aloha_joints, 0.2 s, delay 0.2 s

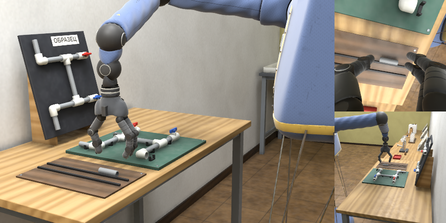R joints 101 9 -112 102 -68 7 8, 677 101 77, -1 -1 -100, -99 11 1, 83, tips 0 -54 176, 15 52 178, -15 52 178. Torso joints 761. Base. Camera 129 1412 514, 26 -94 -22, -96 -27 -1
[1.766, 0.159, -1.963, 1.787, -1.191, 0.115, 0.146, 0.55, 0.000, -0.054, 0.176, 0.015, 0.052, 0.178, -0.015, 0.052, 0.178, 0.761, 0.000, 0.000, 0.000]

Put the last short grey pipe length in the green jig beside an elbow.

[1.746, 0.123, -1.961, 1.741, -1.180, 0.107, 0.136, 0.55, 0.000, -0.054, 0.176, 0.015, 0.053, 0.178, -0.015, 0.052, 0.178, 0.761, 0.000, 0.000, 0.000]
